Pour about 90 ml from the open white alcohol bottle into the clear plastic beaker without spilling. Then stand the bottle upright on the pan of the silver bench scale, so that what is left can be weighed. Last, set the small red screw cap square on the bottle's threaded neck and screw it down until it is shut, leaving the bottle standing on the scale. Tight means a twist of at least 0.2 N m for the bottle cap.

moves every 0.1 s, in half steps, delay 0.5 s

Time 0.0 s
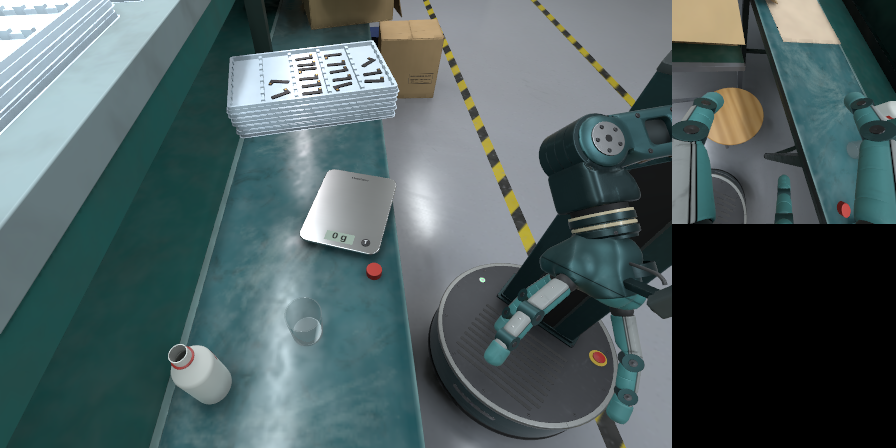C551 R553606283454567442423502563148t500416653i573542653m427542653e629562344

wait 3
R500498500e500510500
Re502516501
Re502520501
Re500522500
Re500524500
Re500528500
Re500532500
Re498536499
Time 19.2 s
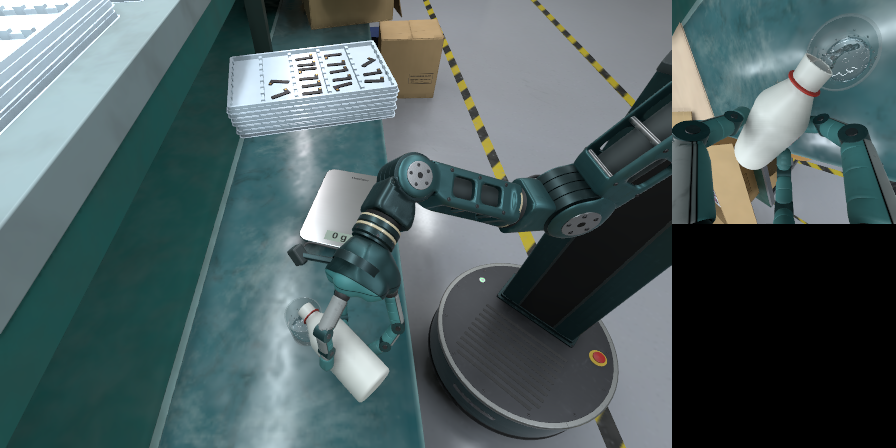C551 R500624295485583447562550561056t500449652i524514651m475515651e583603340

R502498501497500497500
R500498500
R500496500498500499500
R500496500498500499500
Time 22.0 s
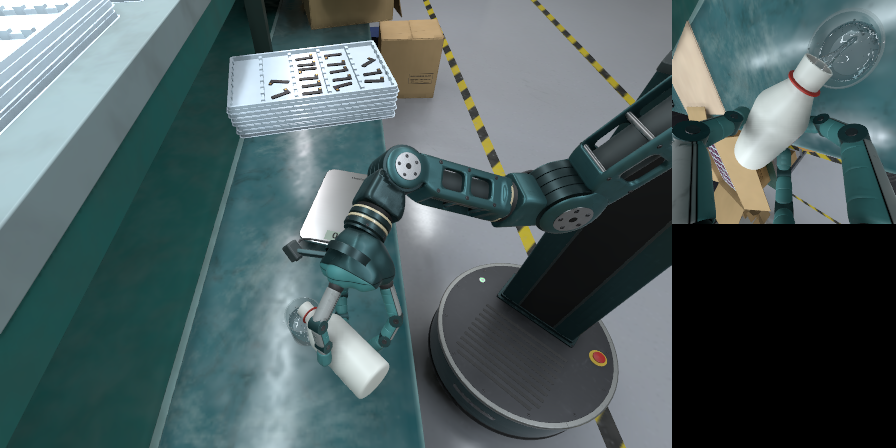C551 R500622295491580441566550557056t500448652i524514651m475514651e580601341

R500514500519500517500
R500508500511500511500
hold
hold
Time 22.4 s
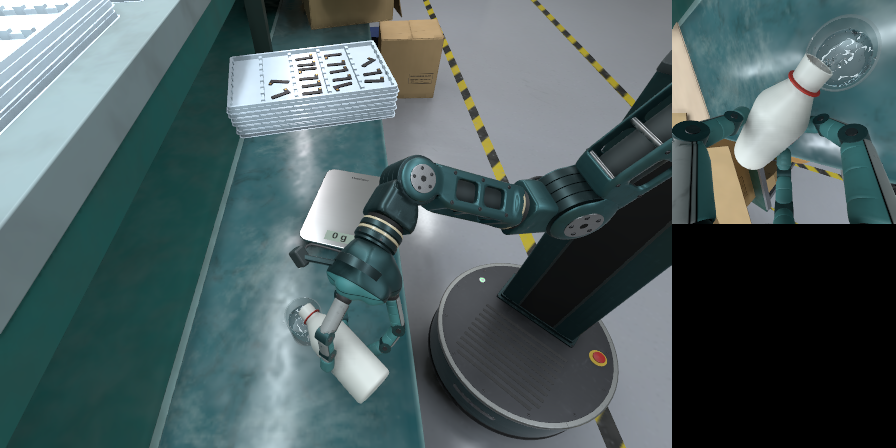C551 R500626295481585451560549563056t500448652i524514651m475514651e585603339

R500498500500500500500
hold
hold
hold
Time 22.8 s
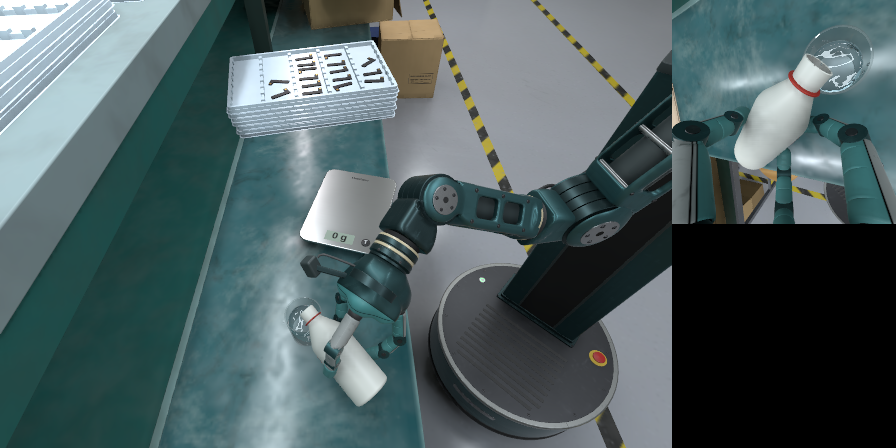C551 R500630295469588464553548570056t500448652i524514651m475514651e589605338

hold
hold
R499496502507500505500
R499490502514500513500
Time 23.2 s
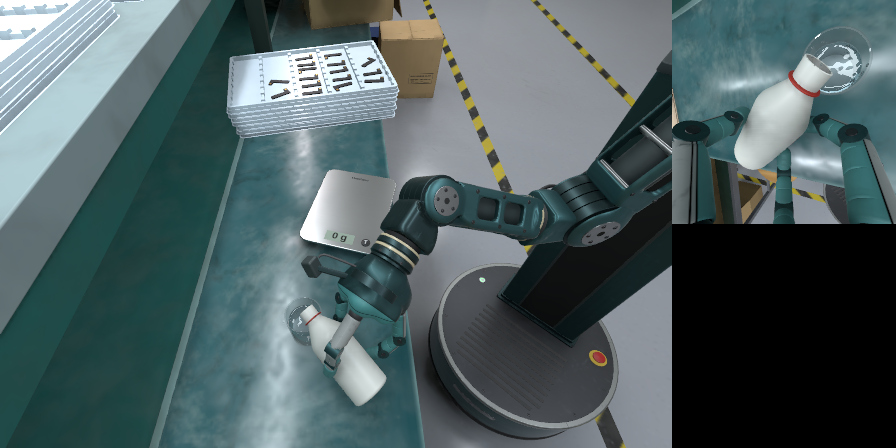C551 R499630295469588464553548570056t500448652i524514651m475514651e590606338

R499482502520500519500
R497474503525500523500
R496470505527500524500
R498468510525500523500
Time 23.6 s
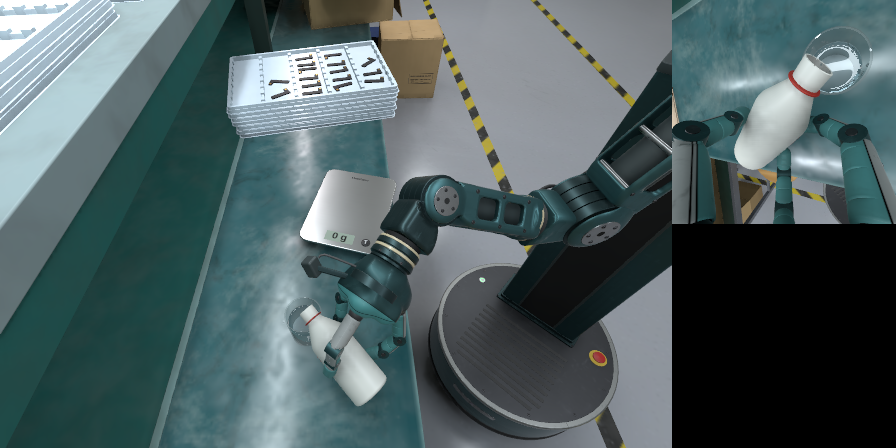C551 R499630295469588464553548570056t500448652i524514651m475514651e590605338

R503472534524500521500
R508476564520500519500
R508478584520502519500
R510482589524502521500
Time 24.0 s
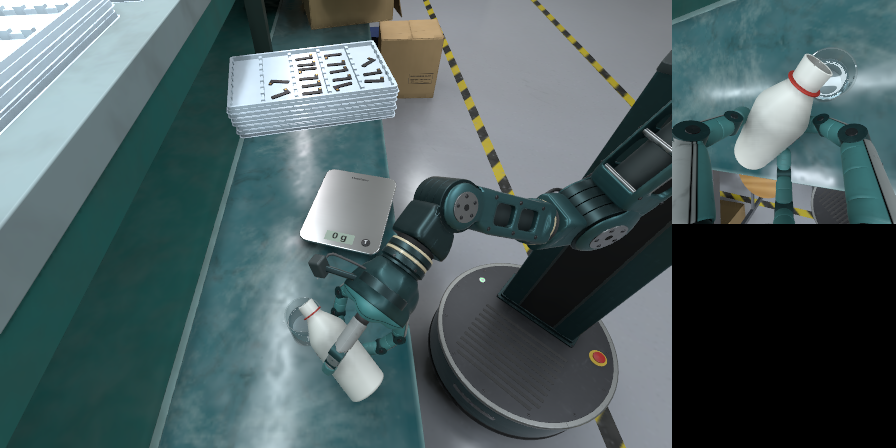C551 R499626296457587477547543577056t500448652i524514651m475514651e592606336

R510486589526500522500
R511490587527500522500
R510492584527502524500
R509496582527502524500
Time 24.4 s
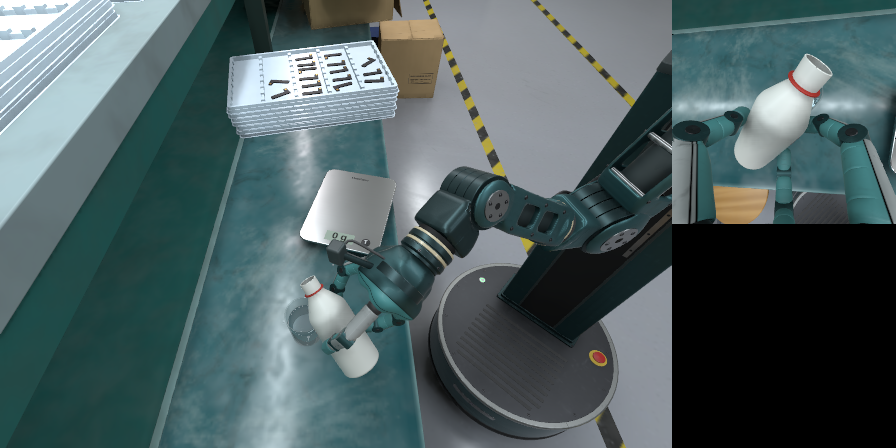C551 R498620304443582492540536584056t500448652i524514651m475514651e596608337

R509498582529502525500
R510498584529502525500
R509500586527502522500
R510500591527500522500
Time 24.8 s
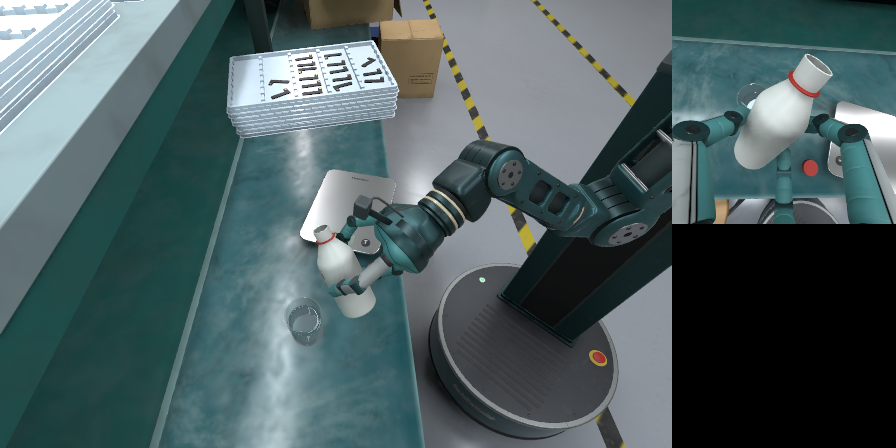C551 R500616324430571507535526590055t500448652i524514651m475514650e605610341

R511500593526500522500
R510500595520502519500
R508500594514502513500
R508504594508500506500
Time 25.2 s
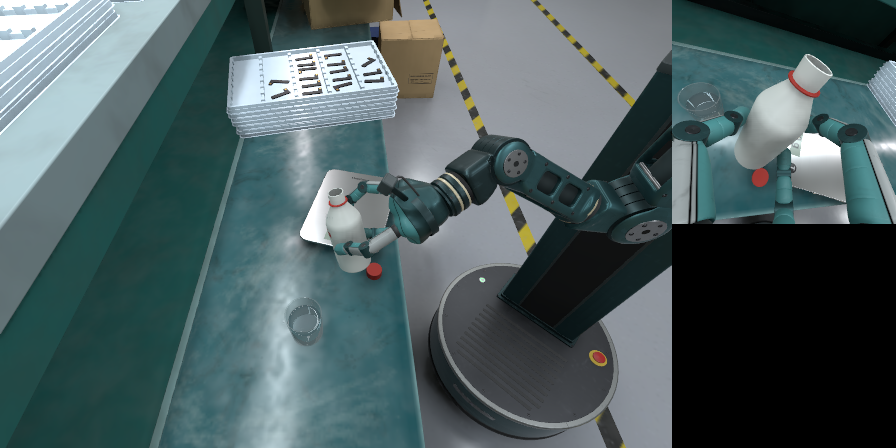C551 R502615343418554521533514594055t500448652i524514651m475514650e616612343

R508518590
R507534581
R504544552
R503546523
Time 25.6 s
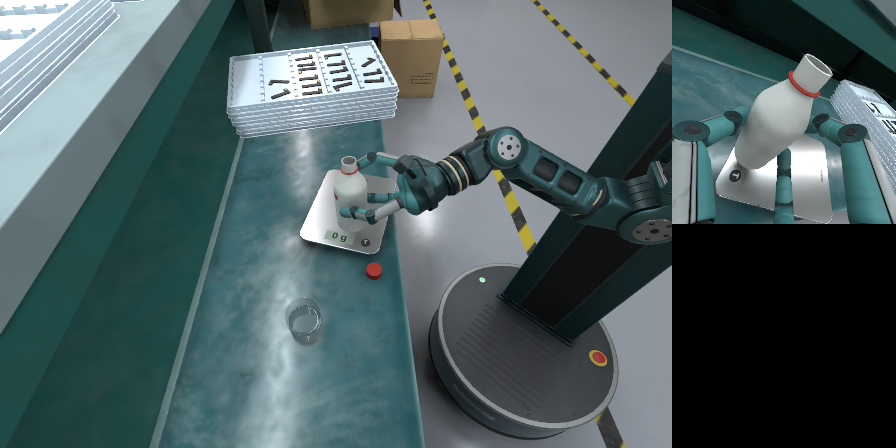C551 R504615363411536529532502595055t500448652i524514651m476514650e621612343

R501528507
hold
hold
hold
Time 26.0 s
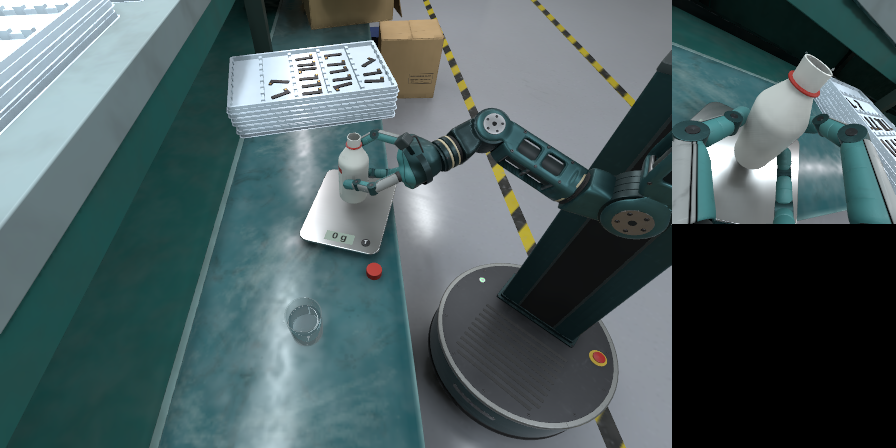C551 R505619383410532530531500595055t500448652i524514651m476514650e617612346

R500502500
R498506499499500497500
R498506499
R500504500
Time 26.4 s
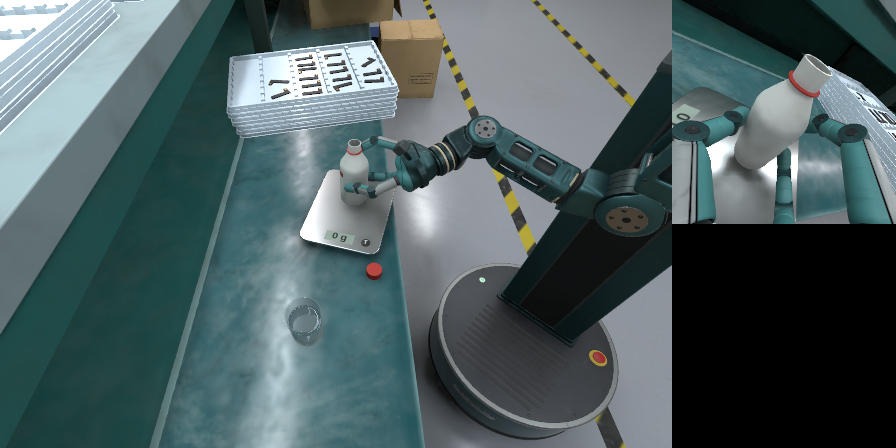C551 R506625386410532530532499595055t500448652i524514651m476514650e616612347

hold
hold
hold
R500500500
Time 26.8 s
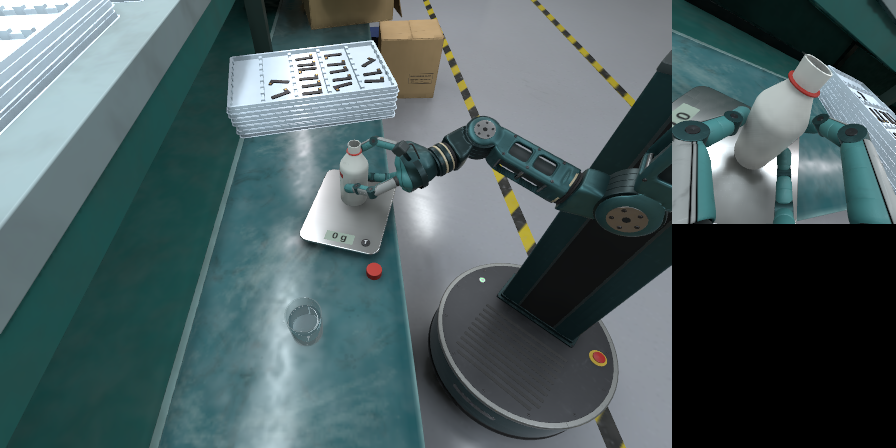C551 R506626386411533530532499595055t500448652i524514651m476514650e616612347

R500502500
R500504500
hold
R501504498i488492495m511493496
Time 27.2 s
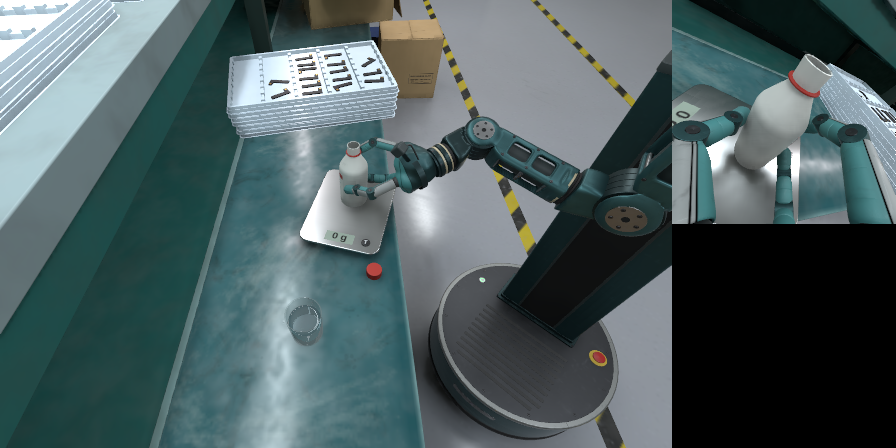C551 R505627386411534530532499595055t500448652i524514651m476514650e616612347

R500506500
R500506500i488492495m511493496
R500500500i488492495m511493496
Ri488492495m510493496
